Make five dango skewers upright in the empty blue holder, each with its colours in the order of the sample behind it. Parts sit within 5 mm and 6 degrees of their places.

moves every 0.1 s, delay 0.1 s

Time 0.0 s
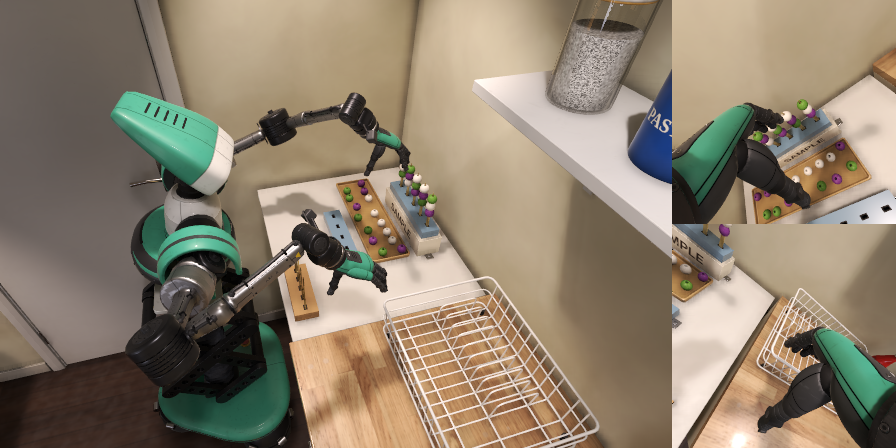C542 R513695413501600500596499527096t515488623i521606624m504606625r487607622l472604602e425667354 L538676505500600500404500472096t515512623i521394624m504394625r487393622l472396602e456666548

hold
Lm500502500
Li498500500m500519499r500511501l500502501
Li496500500m500544485r500542494l502524507
Li495500500m501555462r502564467l506554496
Lm502542456r503552448l507561468
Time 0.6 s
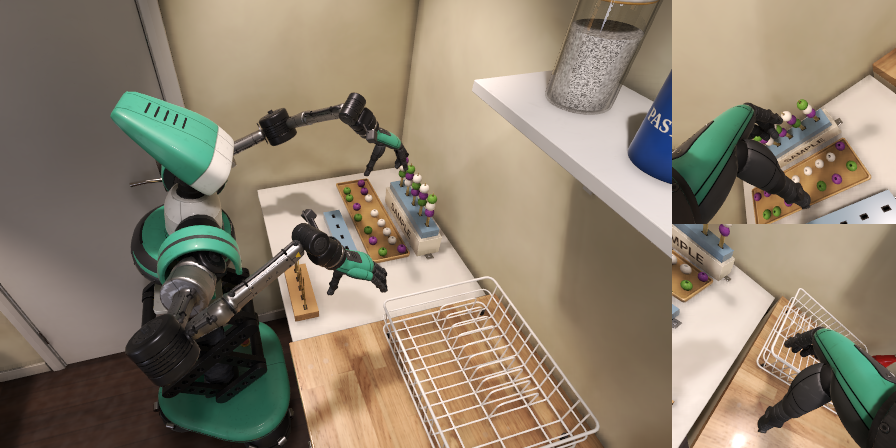C542 R513695413501600500596499527096t515488623i521606624m504606625r487607622l472604602e425667354 L538676505500600500404500472086t515512623i518395624m504427618r487422620l473410608e456666548

Li498500500m502518468r502523455l504538454
Lr501503476l502512463
Lm501501494l500500483
Lm500500496r500500497
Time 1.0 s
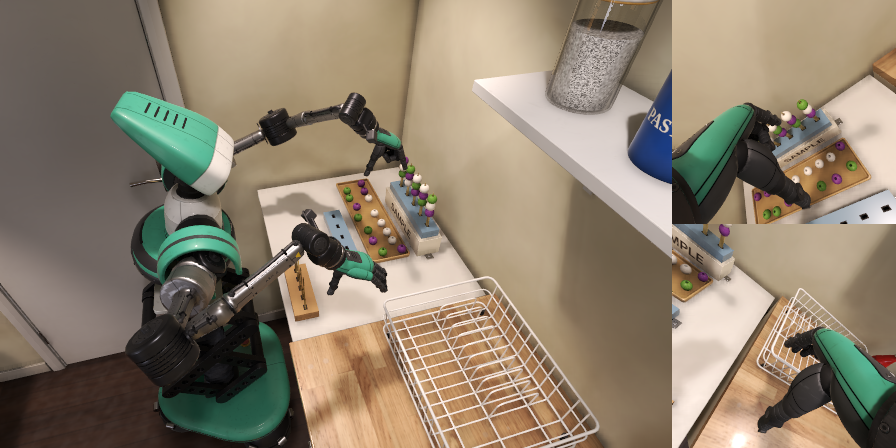C542 R513695413501600500596499527096t515488623i521606624m504606625r487607622l472604602e425667354 L538676505500600500404500472072t515512623i516395624m506456578r490460569l478461563e456666548

Lr500500498 B498499499
Lm500500498 B494495497
B487489493
B480484490
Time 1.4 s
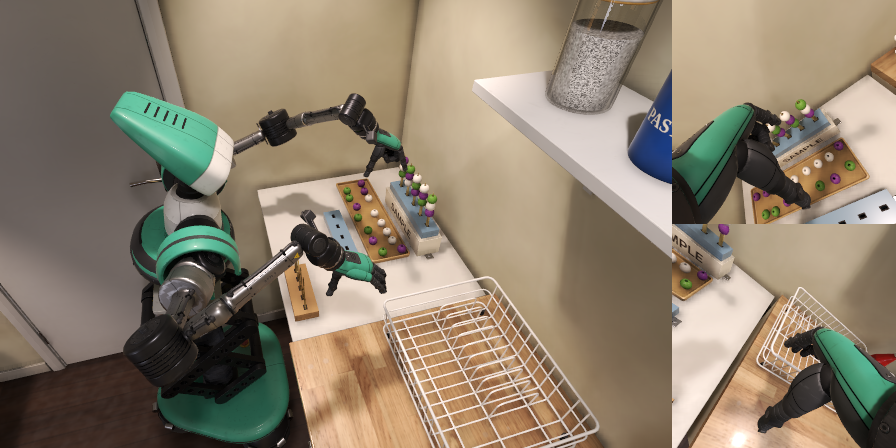C542 R512695412501600499596499527096t515488623i521606624m504606625r487607622l472604602e424667353 L538676504500600499404500473072t515512623i516394624m506456574r490460567l478461560e456666547

B474479486
B469475484
B465472482
B462470480
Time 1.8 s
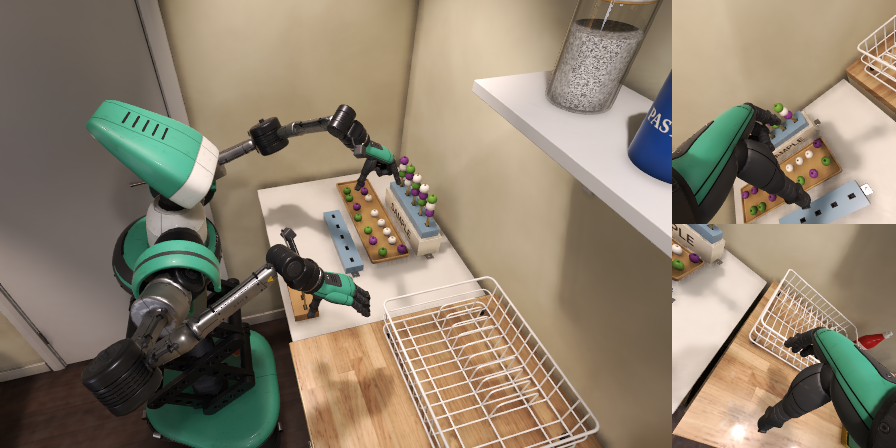C542 R502695397501600500597499523096t515488623i521606624m504606625r487607622l472604602e412667341 L531676488500600500403500476072t515512623i516394624m506456574r490460566l478461560e451666534

B460469479
B459468478
B459468478
B461469479
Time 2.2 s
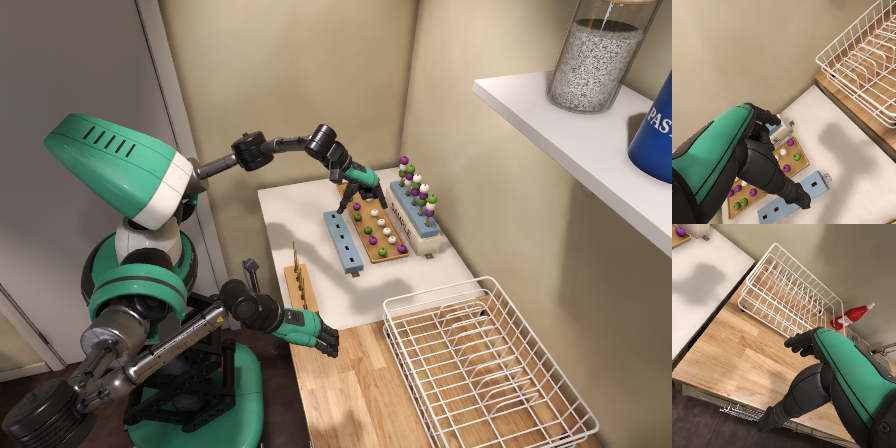C542 R485695374501600500598499518096t515488623i521606624m504606625r487607622l472604602e392667323 L519676463500600500402500482072t515512623i516394624m506456574r490460566l478461560e442666513

B463471481
B467473483
B471477485
B477482487
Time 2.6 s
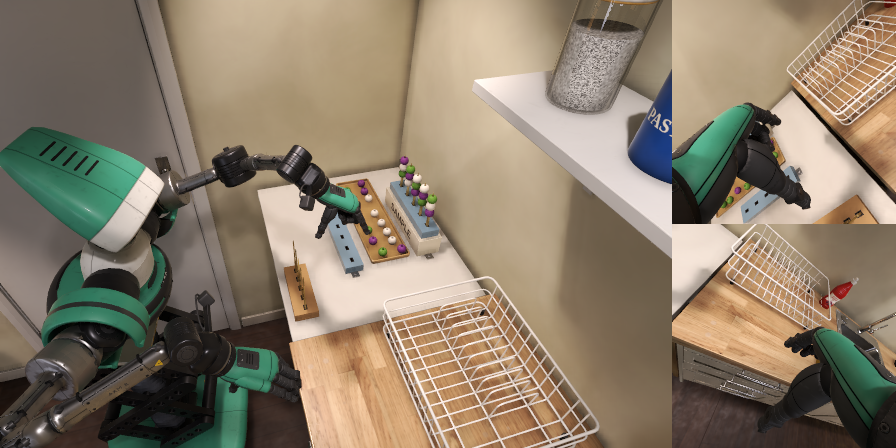C542 R465695350501600500599499511096t515488623i521606624m504606625r487607622l472604602e371667307 L505675437501600500401501488072t515512623i516394624m506456574r490460566l478461560e432666494

B483486491
B490491494
hold
hold
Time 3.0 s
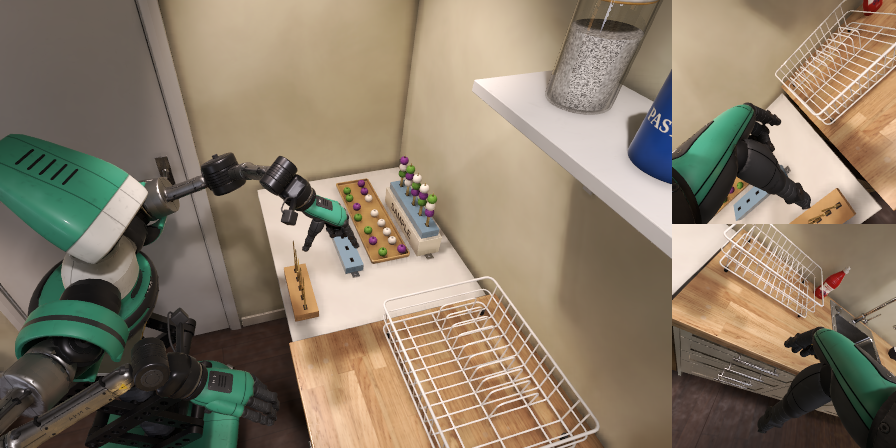C542 R457695341501600500600499509096t515488623i521606624m504606625r487607622l472604602e361667300 L499675427501600500400501491072t515512623i516394624m506456574r490460566l478461560e427666485

hold
hold
hold
hold
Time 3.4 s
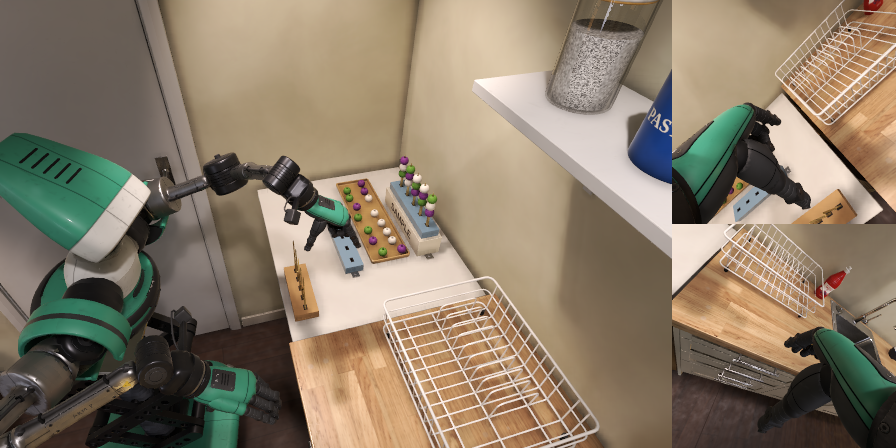C542 R458695342501600500600499509096t515488623i521606624m504606625r487607622l472604602e361667300 L500676428500600500400500491072t515512623i516394624m506456574r490460566l478461560e427666485

R500502500e502505499 L500503500e502506499
R501509501e504514498 L502510501e507519497
R502517501500500501500e506524498 L503519501500500501500e511532496
R503524500e505529499 L503525500e513540496
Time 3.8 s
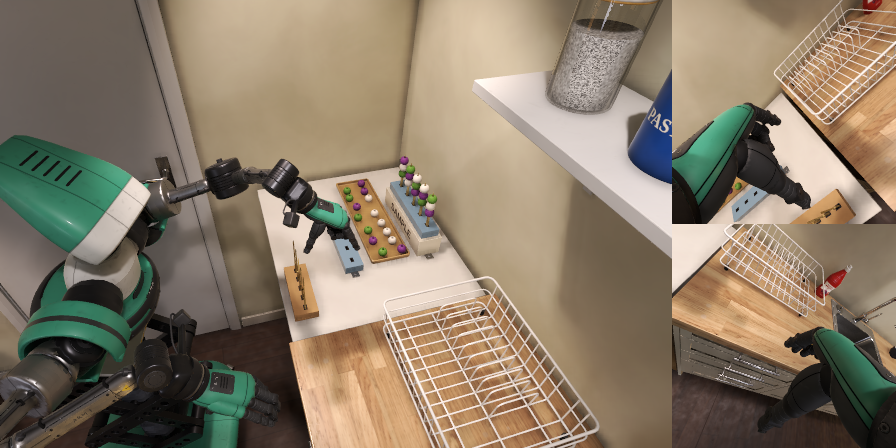C542 R458697342501600500600499509096t515488623i521606624m504606625r487607622l472604602e361669299 L500678428500600500400500491072t515512623i516394624m506456574r490460566l478461560e428670485

R502529500e503530500 L502530500e514544497
R501527500e500526501 L501527500e512540498
R499521500e500523502 L499520500e510532497
R499518500e501522502 L499518500e510529497
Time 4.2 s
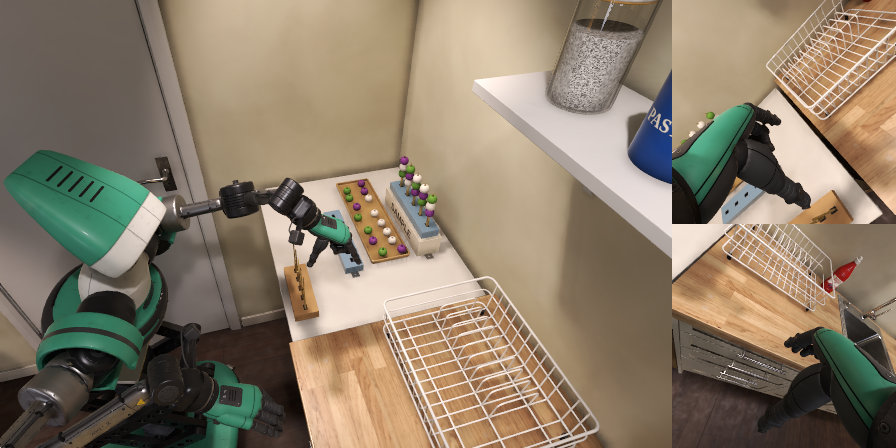C542 R459708342500600500600500509096t515488623i521606624m504606625r487607622l472604602e363681299 L501689428499600500400499491072t515512623i516394624m506456574r490460566l478461560e434687484

R499518500e501522502 L499519500e510529497
R500518500500500501500e501521503 L500518500e509528497
R500520500e500523503 L500519500e510530496
R500520500500500500500e500526503 L499519500e511531495
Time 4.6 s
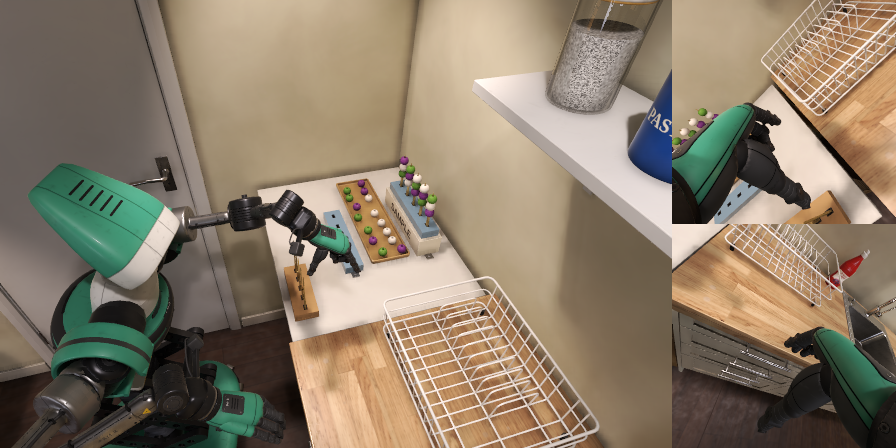C542 R459717342500600500600501509096t515488623i521606624m504606625r487607622l472604602e363690300 L501698428500600500400500491072t515512623i516394624m506456574r490460566l478461560e438699483

R499519500e499528503 L499519500e511533494
R498516500e500529503 L498514500e510528495
R497510500500500499500e501526502 L497508500e508518498
R497501500e501516501 L496500500500500499500e503505501
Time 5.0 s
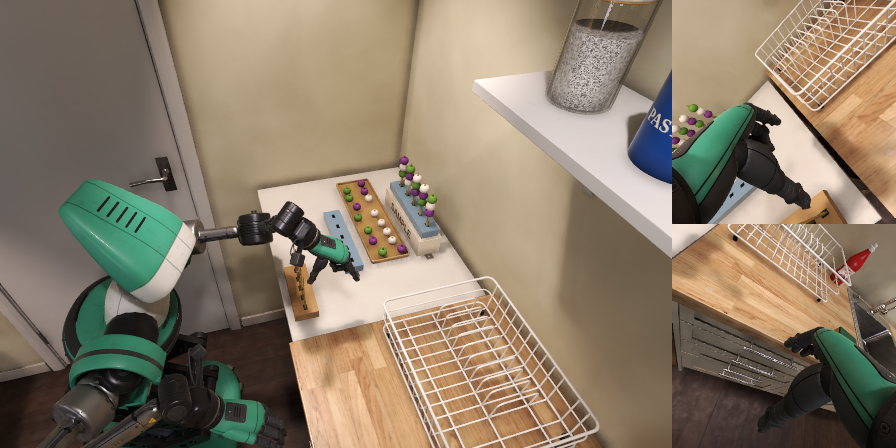C542 R458725342500600500600500509096t515488623i521606624m504606625r487607622l472604602e363701302 L501706428500600500400499491072t515512623i516394624m506456574r490460566l478461560e442713481

hold
hold
hold
L501502500
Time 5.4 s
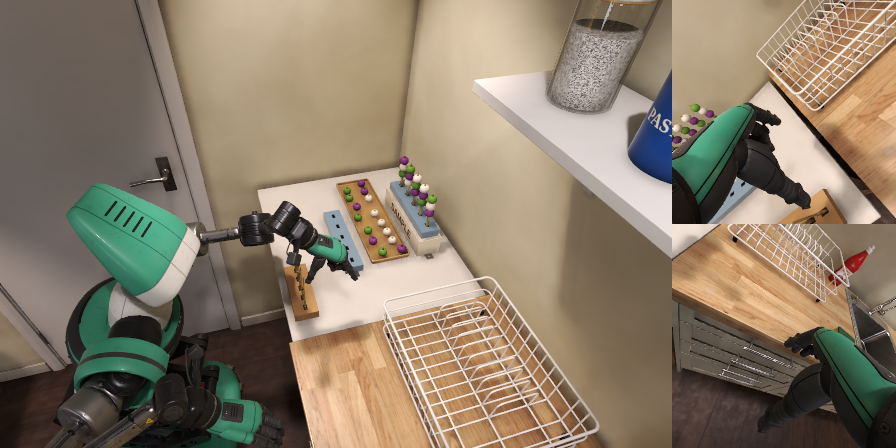C542 R457724342501600500600499509096t515488623i521606624m504606625r487607622l472604602e363705302 L499705428501600500400501491072t515512623i516394624m506456574r490460566l478461560e443713481

L500501501t500497501i500502501
L495500506499499500500t500492501i500508501e499499512
L489500514497499499500t500489501i500511501e499498524
L480499526495498499500t500488500i500512500e496498540
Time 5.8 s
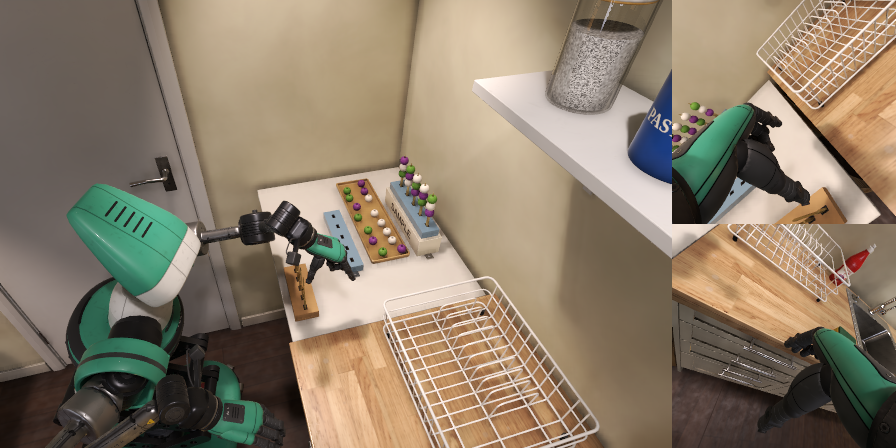C542 R458725342501600500600499509096t515488623i521606624m504606625r487607622l472604602e363705302 L498705429501600499401501490063t515507624i516401626m506456574r490460566l478461560e443713482

L473500534493497500500t500488500e492500550
L468500540492496500500t500488500i500508499e487501555
R500500500 L466500542492495499500t500486500i500512500e482503556
L466501543492495499500t500487500i500514500e476501556
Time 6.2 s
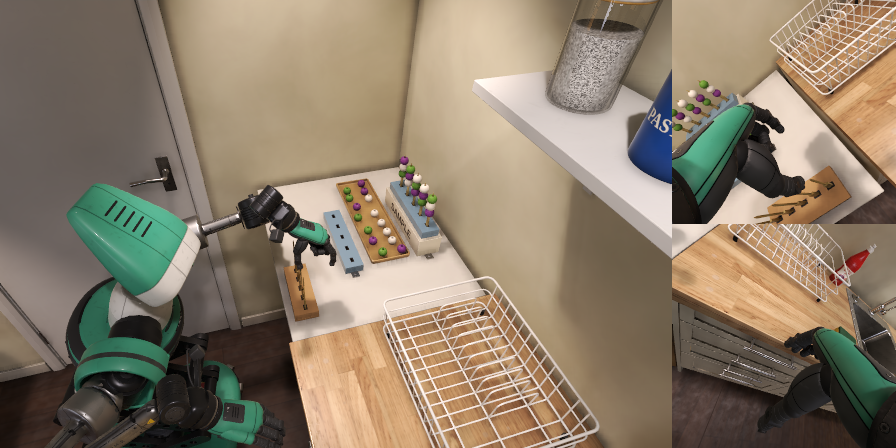C542 R458725342501600500600499509096t515488623i521606624m504606625r487607622l472604602e363705302 L489705441503599490401501486045t515494624i516411625m506456574r490460566l478461560e440714502

L467504543492496500500t500489500i500513500e468500558
L471512543492496500500t500498500i500504500e458501561
L476521543492496500500t501485497i501516497m500500498r500500498l501499498e452507558
L482531540493497500500t499500500i500502500m499500500r500500499l501500500e452518550
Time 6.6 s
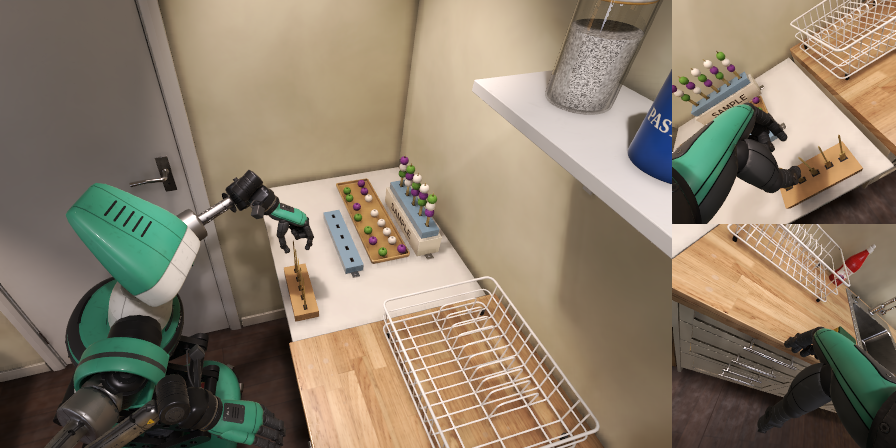C542 R458725342501600500600499509096t515488623i521606624m504606625r487607622l472604602e363705302 L474709460507597478402502479025t515481624i516426625m506456574r490460566l478461560e426714526

L488536537494497500500t500499500i500501500m500500501e453524541
L493539532495497500500t501488498i501512498m500500499r500500499l500500499e454523533
L495537527495498500500t500501501i499498501m500500501r500500501l500499500e457522525
L497530520497499500500
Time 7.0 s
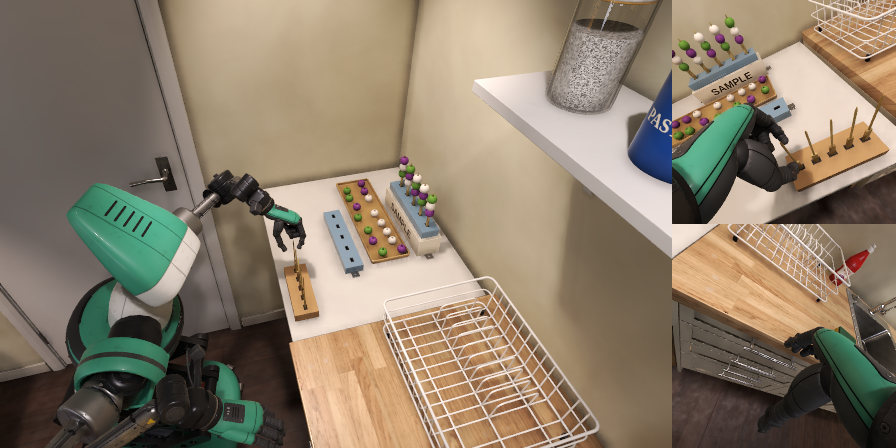C542 R458725342501600500600499509096t515488623i521606624m504606625r487607622l472604602e363705302 L469724474509595470403501474010t516471623i516437624m506456573r490460565l479461559e406722544

L499519514498499500500t499508501m500500501r500500501l500500501
L499510507
hold
hold
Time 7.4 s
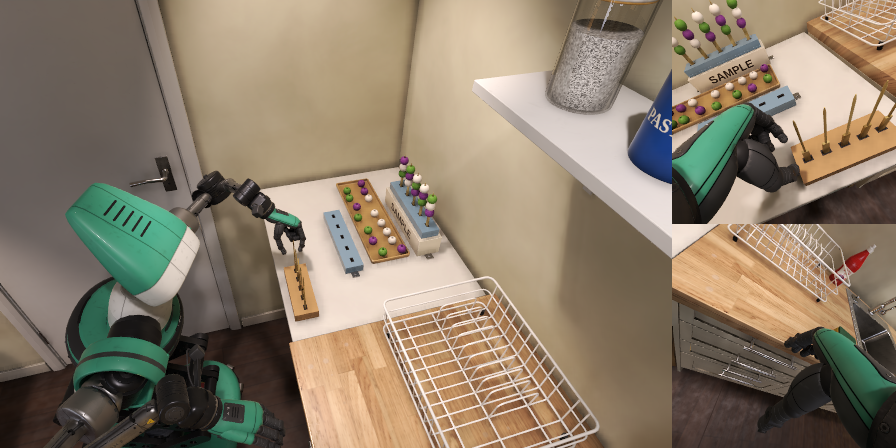C542 R458725342501600500600499509096t515488623i521606624m504606625r487607622l472604602e363705302 L469731479509594467404500473020t515478624i515429626m506456574r490460566l479461560e395727549

hold
L502505495t500497500i500504500
L504511491500501500500t500496501i500506500
L506516488t500496500
L506517488t500496500i500506500
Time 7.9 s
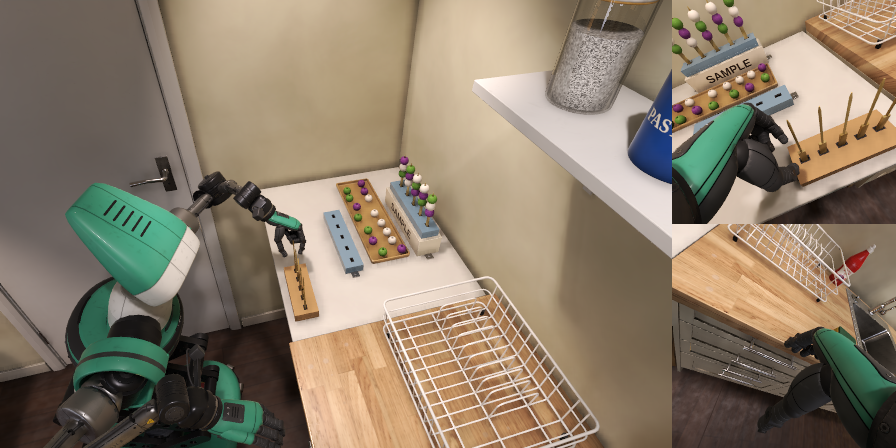C542 R458725342501600500600499509096t515488623i521606624m504606625r487607622l472604602e363705302 L469732478509594467404500473018t515477624i515430626m506456574r490460566l478461560e396728549

L504515490t500495500i500506500
L502512493i500506500
L501507497t500496500i501507500
Lt500495500i501507500
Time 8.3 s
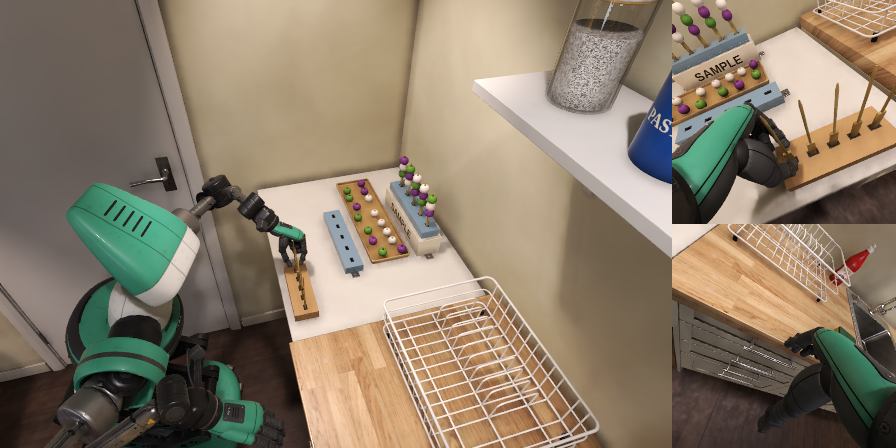C542 R458725342501600500600499509096t515488623i521606624m504606625r487607622l472604602e363705302 L471739473509594467403500474009t515471625i515438626m506457574r490460566l478461560e399730548

Lt500495500i501507500
Lt500495500i501507499
Lt500495500
Lt499495500
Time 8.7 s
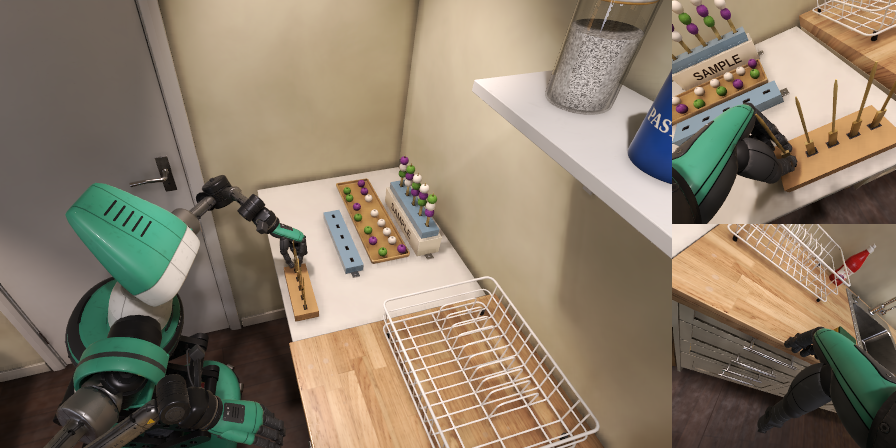C542 R458725342501600500600499509096t515488623i521606624m504606625r487607622l472604602e363705302 L471740473509594467403500474000t515465625i516447626m506457574r490460566l478461560e399730548

Lt500497499i500503499
Lt501493497i501508497m500500498r500500498l501500498
Lt501493497i501509497m500500497r500500497
Lt501492497i502509497m500500497l501500497
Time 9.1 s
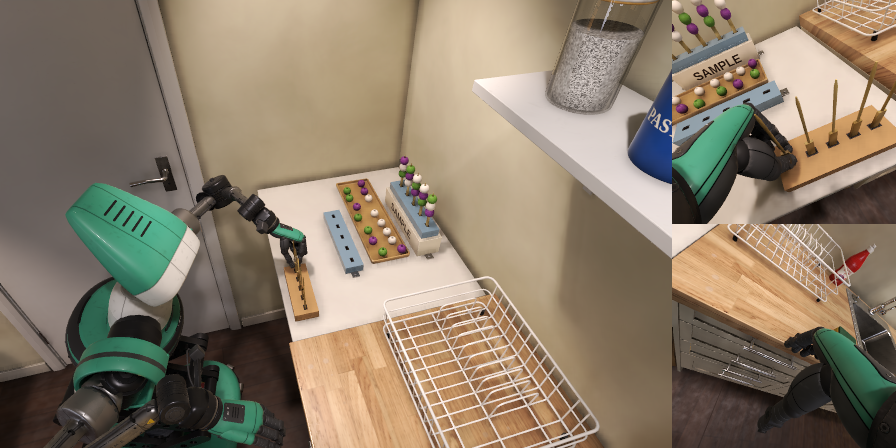C542 R458725342501600500600499509096t515488623i521606624m504606625r487607622l472604602e363705302 L471740473509594467403500474000t515464625i516448626m506456574r490460566l478461560e399730548

Lm500500497r500500497
L499498500m500500497r500500497l500500497
L500491500m500500497r500500497
L500482500
